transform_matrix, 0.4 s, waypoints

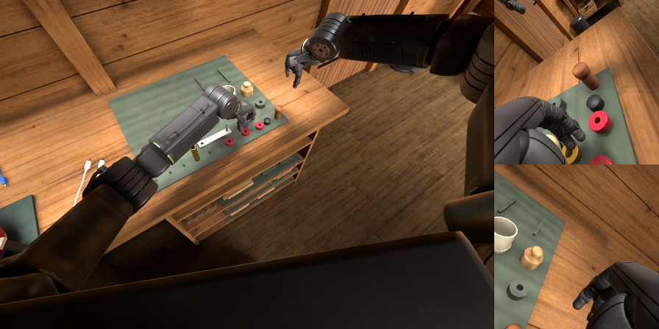R 653 -229 1002, 0 0 -100, 99 17 0, 26, tips 12 13 105, 12 66 105, 5 37 63, -8 33 56, -18 33 50. L 597 -77 880, 0 0 -100, -75 66 0, 40, tips 13 -13 104, 20 -65 105, 5 -65 105, -8 -34 55, -18 -33 50. Base. Camera 121 -11 1445, 49 -7 -87, -15 -99 0
right matrix: -0.168 0.986 -0.004 0.653 0.986 0.168 0.004 -0.229 0.004 -0.003 -1.000 1.002; gripper: 0.026; thumb: 0.012 0.013 0.105; index: 0.012 0.066 0.105; middle: 0.005 0.037 0.063; ring: -0.008 0.033 0.056; little: -0.018 0.033 0.050
left matrix: -0.663 -0.748 0.000 0.597 -0.748 0.663 0.000 -0.077 0.000 0.000 -1.000 0.880; gripper: 0.040; thumb: 0.013 -0.013 0.104; index: 0.020 -0.065 0.105; middle: 0.005 -0.065 0.105; ring: -0.008 -0.034 0.055; little: -0.018 -0.033 0.050
base: 0.000 0.000 0.000

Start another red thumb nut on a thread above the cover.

right thumb: 0.012 0.012 0.105
left matrix: -0.663 -0.748 -0.001 0.596 -0.748 0.663 0.000 -0.076 0.000 0.001 -1.000 0.846; thumb: 0.013 -0.012 0.104; ring: -0.009 -0.034 0.055
